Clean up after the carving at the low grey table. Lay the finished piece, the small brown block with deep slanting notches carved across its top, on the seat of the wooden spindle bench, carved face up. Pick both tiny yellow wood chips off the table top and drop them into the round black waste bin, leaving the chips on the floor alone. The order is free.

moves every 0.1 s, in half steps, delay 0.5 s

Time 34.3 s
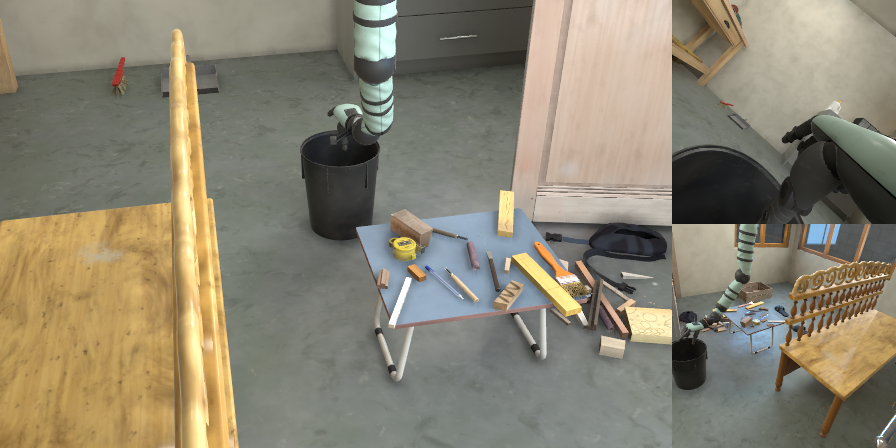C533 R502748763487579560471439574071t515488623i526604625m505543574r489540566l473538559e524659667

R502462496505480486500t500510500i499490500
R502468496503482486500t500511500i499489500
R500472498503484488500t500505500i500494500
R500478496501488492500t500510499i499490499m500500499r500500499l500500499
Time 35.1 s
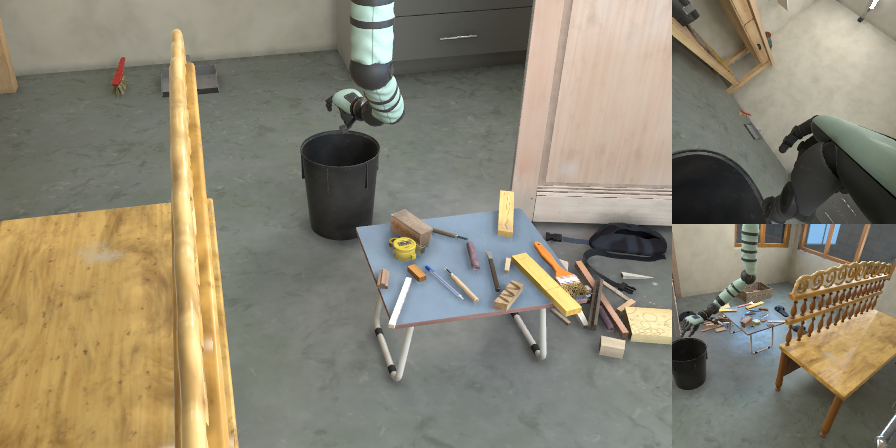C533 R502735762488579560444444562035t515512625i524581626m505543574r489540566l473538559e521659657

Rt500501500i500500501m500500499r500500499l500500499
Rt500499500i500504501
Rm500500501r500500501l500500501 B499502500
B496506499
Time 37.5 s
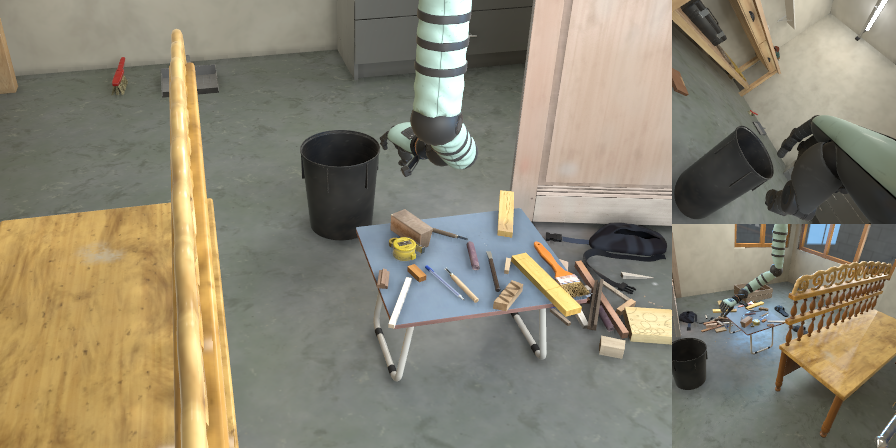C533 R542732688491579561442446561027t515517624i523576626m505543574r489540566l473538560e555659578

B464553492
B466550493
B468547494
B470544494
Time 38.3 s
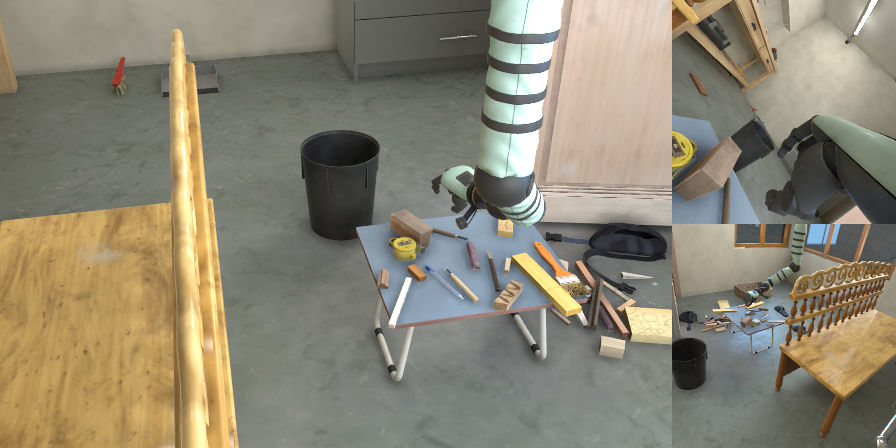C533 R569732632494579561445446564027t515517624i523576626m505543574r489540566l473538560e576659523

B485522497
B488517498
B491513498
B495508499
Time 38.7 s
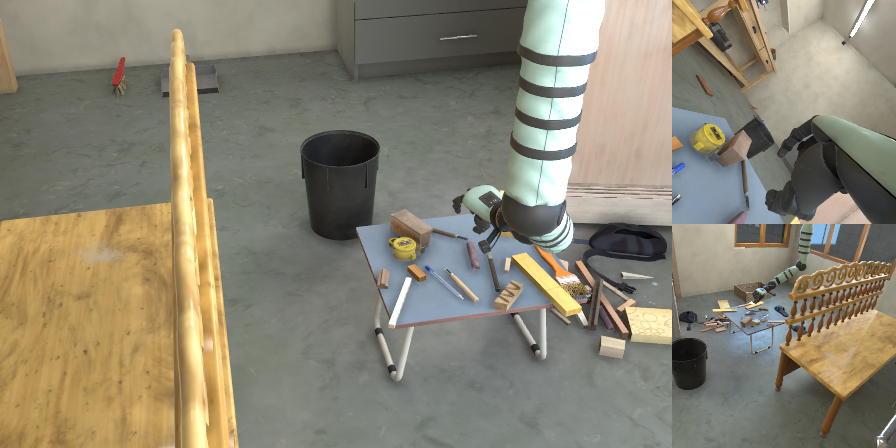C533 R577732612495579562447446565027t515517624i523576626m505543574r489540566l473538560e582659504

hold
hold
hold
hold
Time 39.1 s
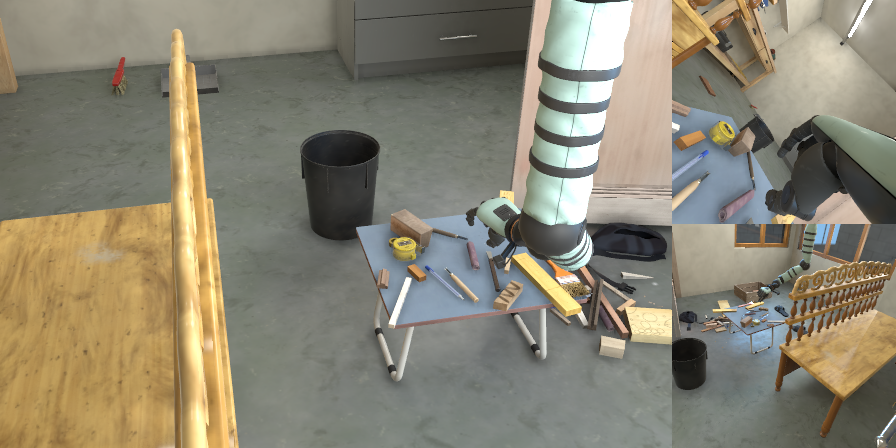C533 R582732602496579562447446565027t515517624i523576626m505543574r489540566l473538560e585659495

hold
hold
hold
R505504488497500490500
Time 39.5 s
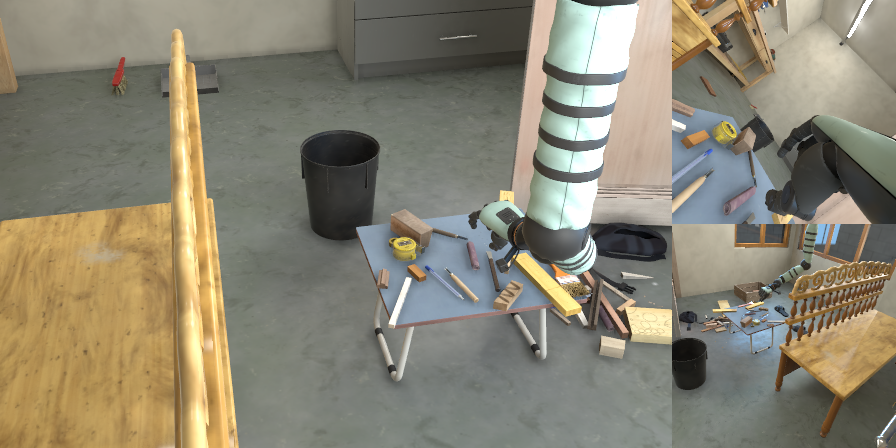C533 R582732601496579562447446565027t515517624i523576626m505543574r489540566l473538560e586659494

R510508473497498480500
R511512461494498476500
R513516459494498472500
R517518457492498468500
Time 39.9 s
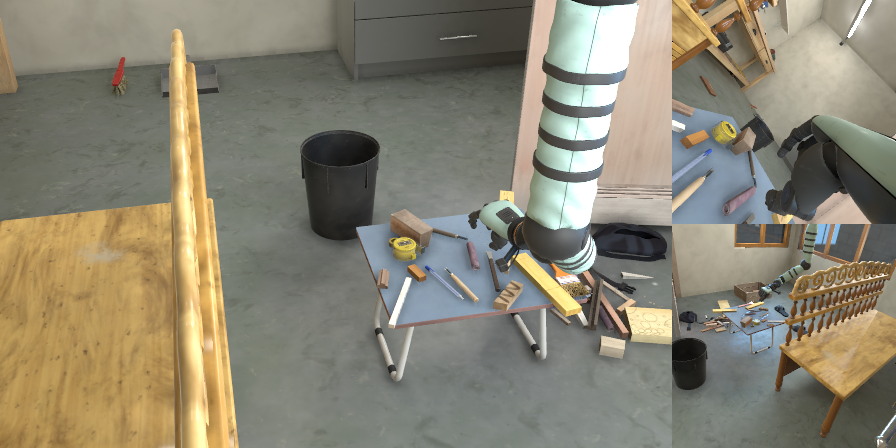C533 R582732601496579562447446565027t515517624i523576626m505543574r489540566l473538560e586659494

R519522455492498466500
R517526457492498468500
R518532463492498470500
R518538473492498472500
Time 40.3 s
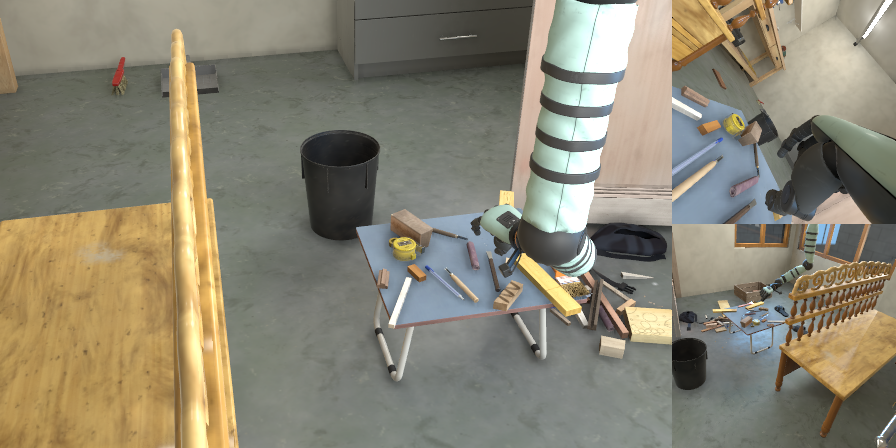C533 R585734594507580559439457566027t515517624i523576626m505543574r489540566l473538560e581658487

R517542481493500478500
R513538491495500488500
R508530501
R504518504500500498500
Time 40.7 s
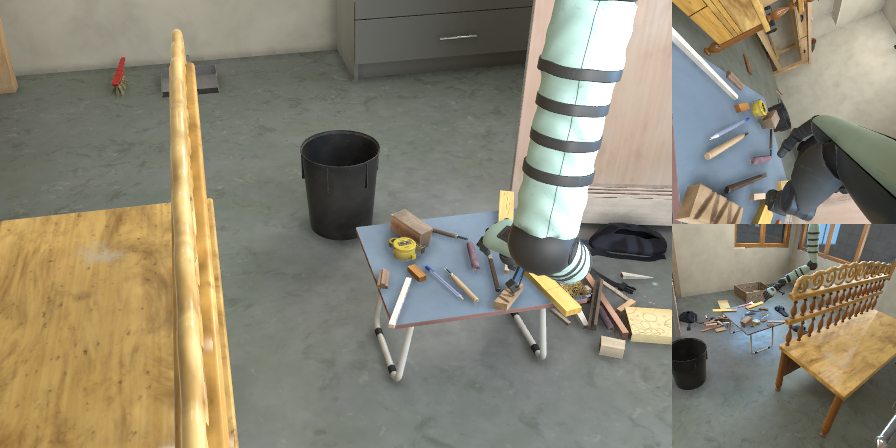C533 R590740584526580555430477567027t515517624i523576626m505543574r489540566l473538560e577656480

R502508502
hold
hold
hold
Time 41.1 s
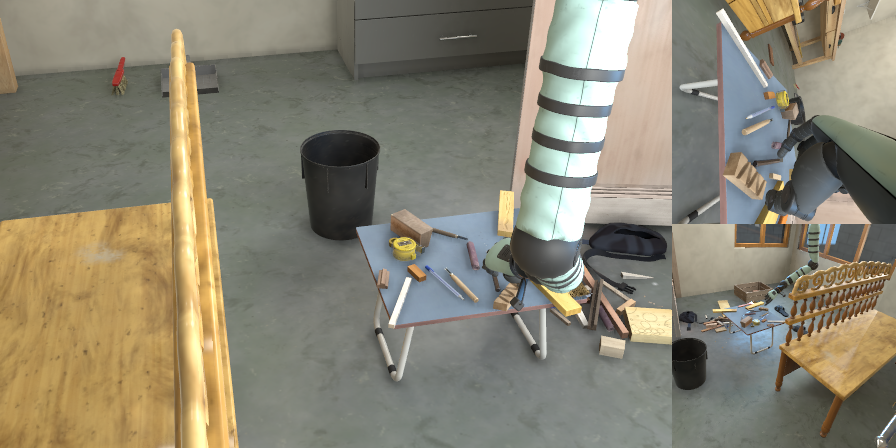C533 R593748581536578551427489567027t515517624i523576626m505543574r489540566l473538560e579657481

R502516504
R502532506
R505536510
R505532508500498502500
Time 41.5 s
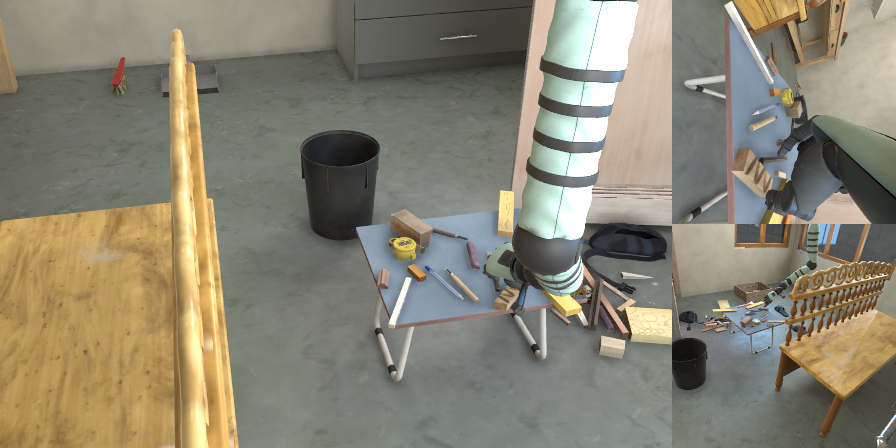C533 R594750581536578551427490567027t515517624i523576626m505543574r489540566l473538560e579657482

R502528504
R500522500
R498512500
R500504500
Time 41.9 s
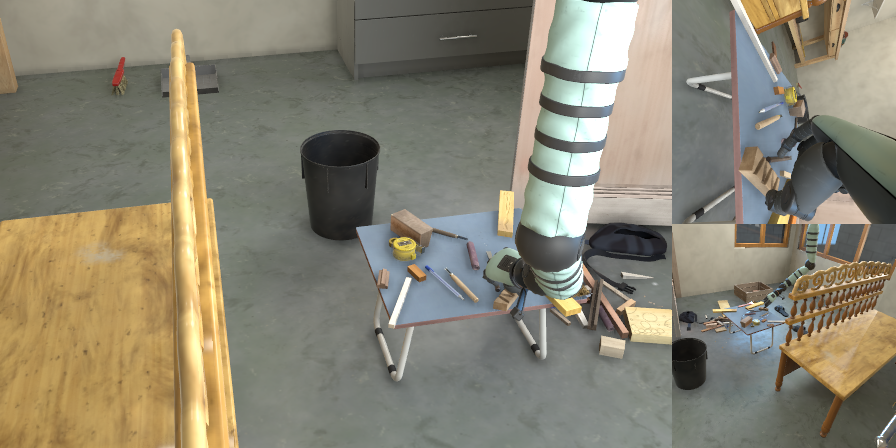C533 R594756583536578552427490567027t515517624i523576626m505543574r489540566l473538560e582658487

hold
hold
Rt500502500i500497500
Rt500505500i499494500
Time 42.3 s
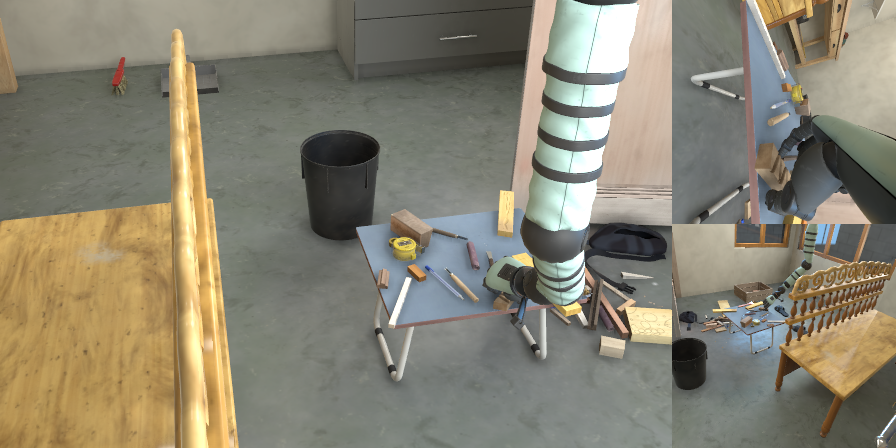C533 R594760583535578552426489567027t515517624i523576626m505543574r489540566l473538560e585659493

Rt500509500i499491500
Rt500511501i499490500
Rt500510500i499494499
Rt500505500i499494500
Rt501504498i500492498
Rt502514495i499482494m500500497r500500497l500500498
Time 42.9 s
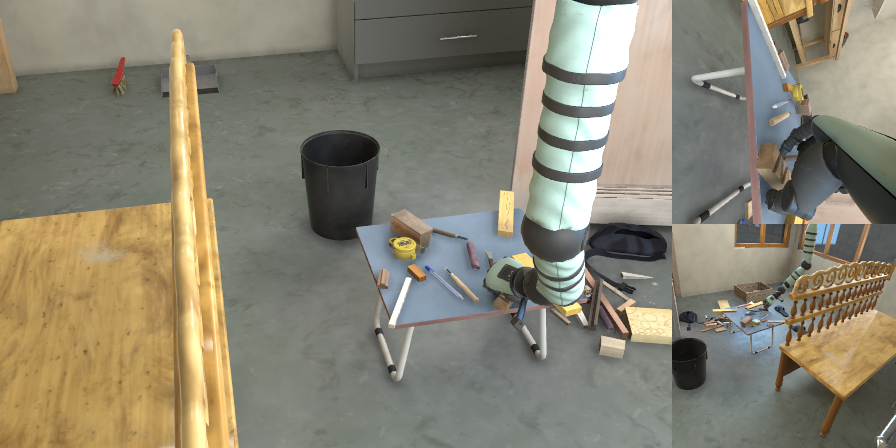C533 R595761583535578552426489567023t515520624i523572626m505543574r489540566l473538560e585659493

Rt503525491i498473488
Rt504528490i498474488m500500497r500500497l500500497
R500496500t505528490i498473488m500500497r500500497
R500482502t506528490m500500497r500500497l500500498
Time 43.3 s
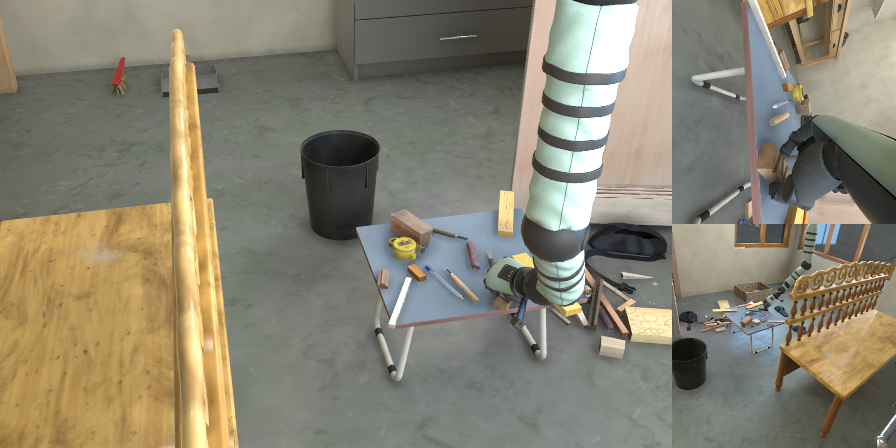C533 R595761583535578552426489567013t515527625i522566626m505543574r489540566l473538560e585659493

R498466502500498500500m500500497r500500497l500500498
R494454506498494500500m500500497r500500497l500500498
R495448512498490500500
R493442520500488500500t507528490m500500497r500501497l500501498
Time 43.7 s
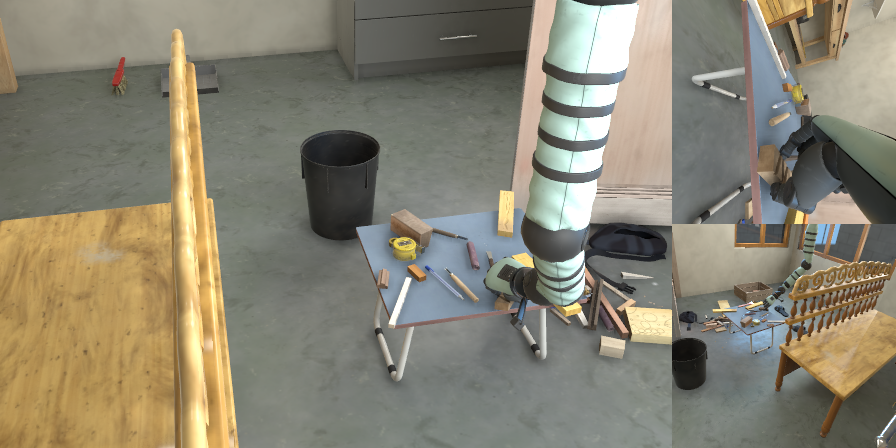C533 R595760583535578552426489567011t512528624i522563625m505543571r489540563l473538557e585659492

R492438525500486500500
R488436527500482500500m500500497l500501498
R486434529500478500500m500501498r500501499l500501498
R486430535500476502500
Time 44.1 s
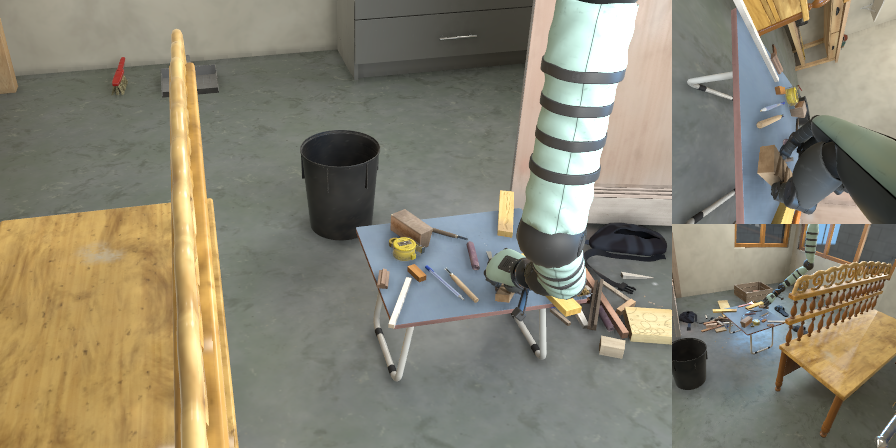C533 R594752584533578552424490564010t512528624i522563625m505544567r489540559l473538555e581658487

R486432537500476502500
R488438533500478500500t508528490m500501499r500501499l500501499
R488448527502480500500
R490460523502484500500
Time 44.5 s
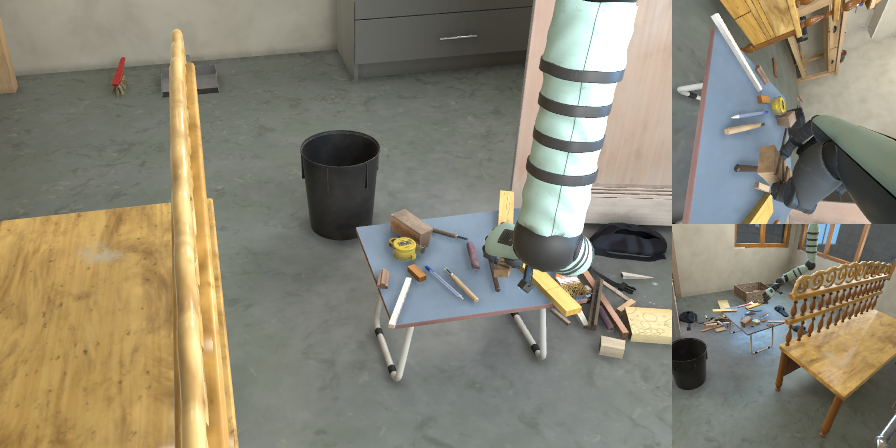C533 R591738590527579556417490554010t512528624i522563625m505544564r488541557l473539553e580658486

R493472517500488500500
R497484510
hold
hold
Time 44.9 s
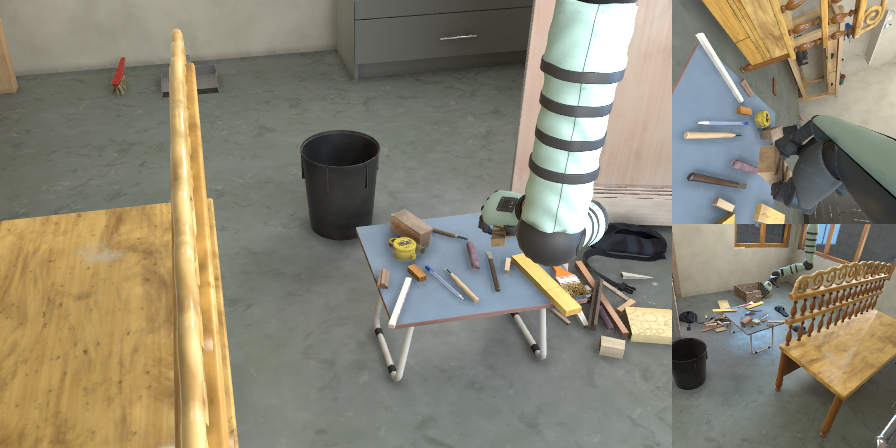C533 R588724597517578560408490539011t513528624i522563625m505545563r488542556l472540551e584658492

hold
hold
B500498502
B500494506
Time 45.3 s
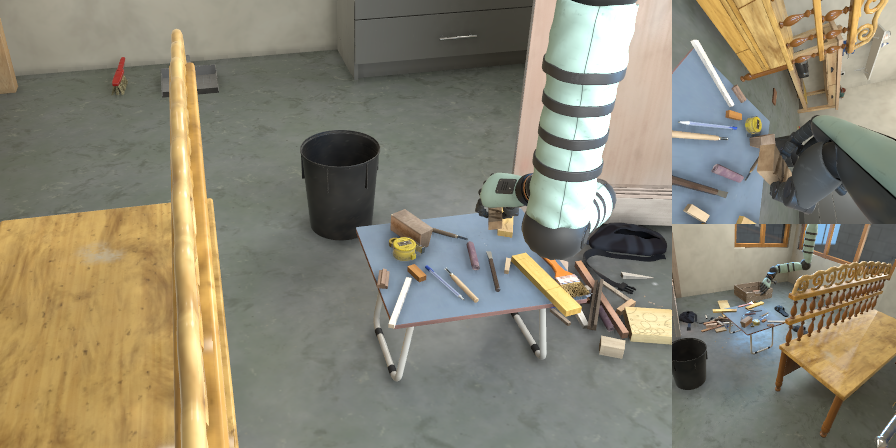C533 R586718600513578561406490532012t514528624i522563625m505545562r488543555l472540551e586659495

B499490510
B499486514
B499482518
B499478522
R500498502 B499474525
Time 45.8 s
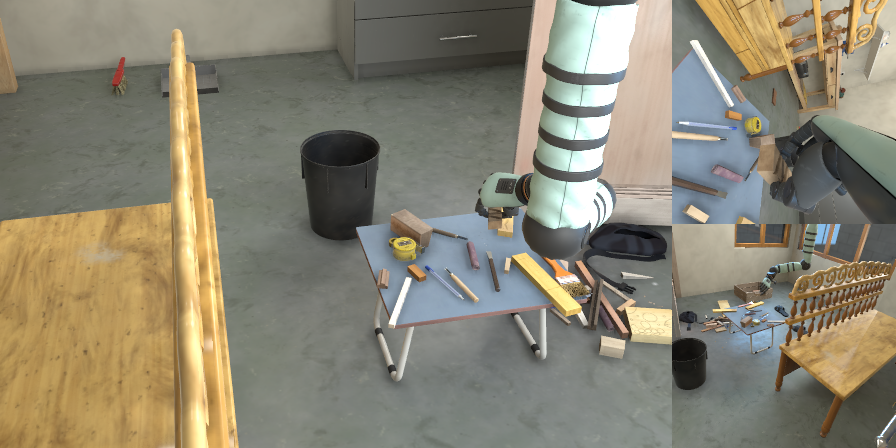C533 R586719600512578561406490532012t514528624i522563625m505545562r488543555l472540551e586659496

B499471529
B498467533
B498463537
B499460540
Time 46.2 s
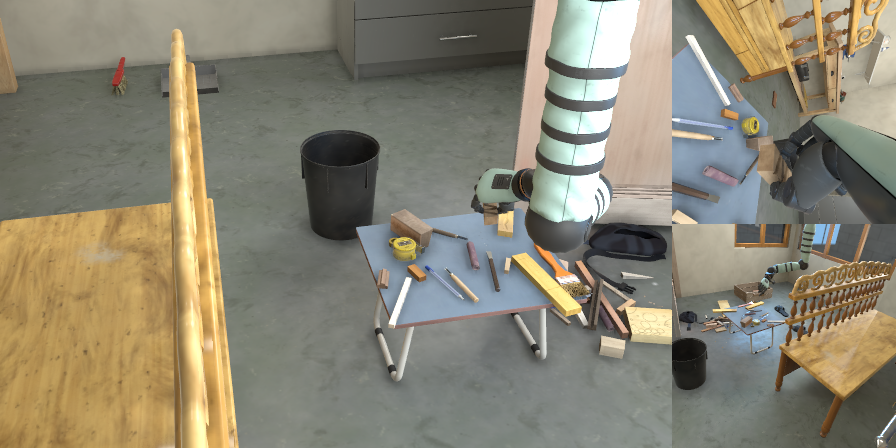C533 R583719607509578562404490527012t514528624i522563625m505545562r488543555l472540551e589659503

B499457543
B498454546
B498451549
B499447553
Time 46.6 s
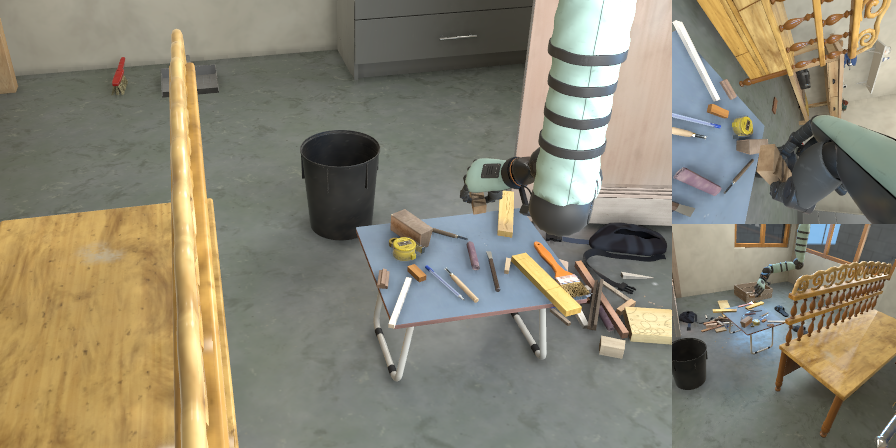C533 R577718619503578562402490518012t514528624i522563625m505545562r488543555l472540551e593659517

R498500502500498502500 B499444556
B499442558
B499440560
R500500498500500500500 B499438562
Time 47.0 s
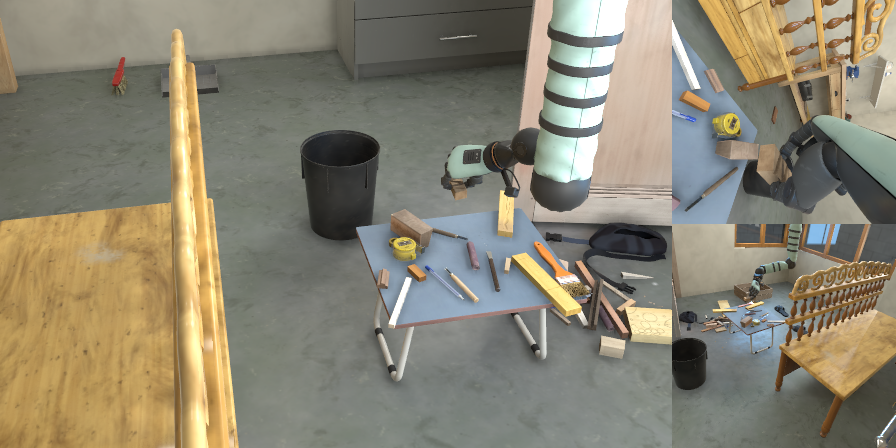C533 R567718635495578562401490504012t514528624i522563625m505545562r488543555l472540551e597659537

R498500498t508528490 B499435565
B499434566
B499432568
B499431569
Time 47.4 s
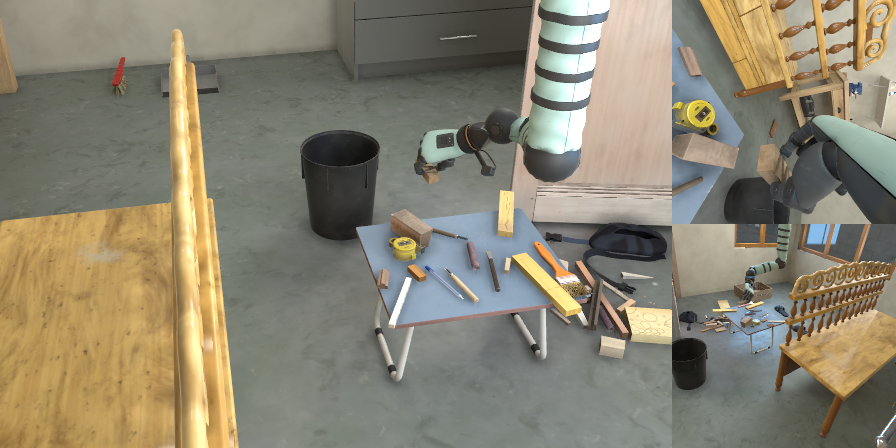C533 R551718654483578560402489486012t514528624i522563625m505545562r488543555l472540551e597659563

B499430570
B500428572
B500427573
B500427573
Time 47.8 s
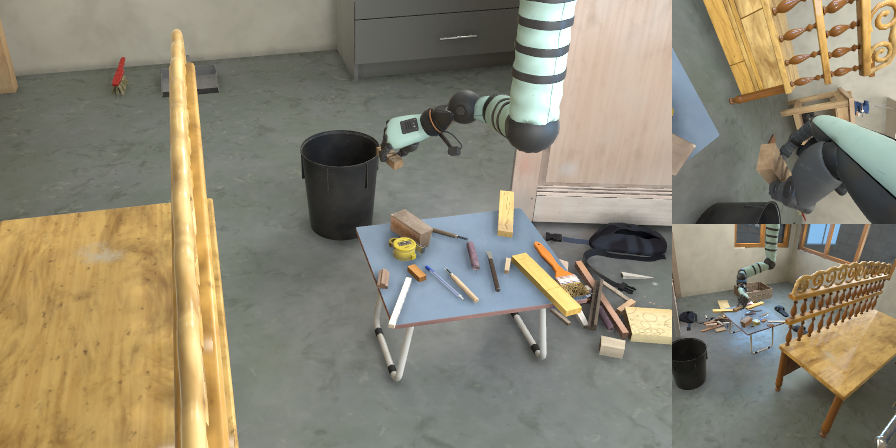C533 R528718671471578556406489467012t516527624i522563625m505545562r488543555l472540551e592659592

Rt504529489 B499426574
B499427573
B500427573
B500427573
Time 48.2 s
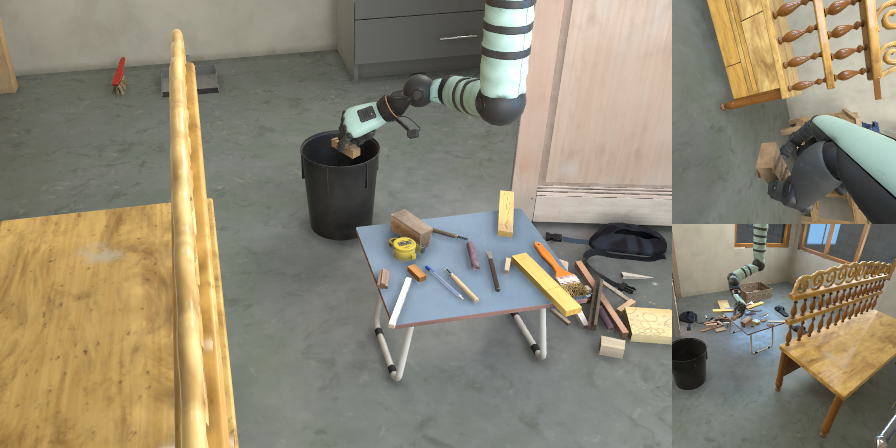C533 R500719684460578548416490447012t517527624i522563625m505545562r488543555l472540551e579659621

B499428572
B499429571
B500429571
B500430570
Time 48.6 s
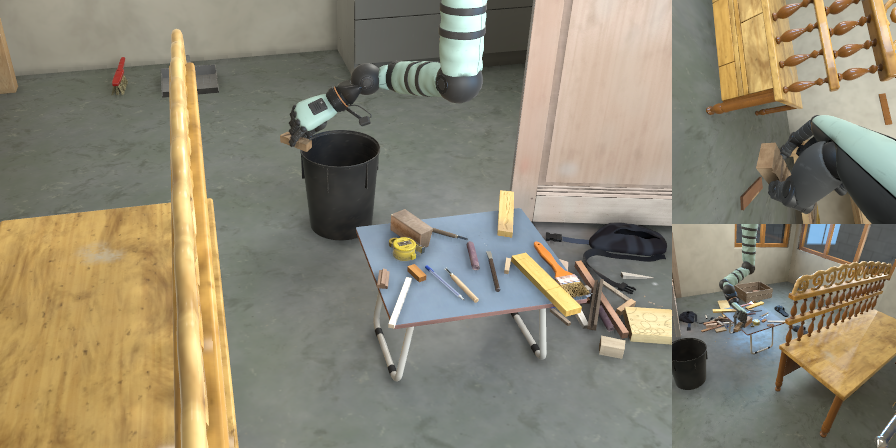C533 R468718691450578538430490429012t515527624i522563625m505545562r488543555l472540551e560659648

B499432568
B499433567
B499435565
B499437563
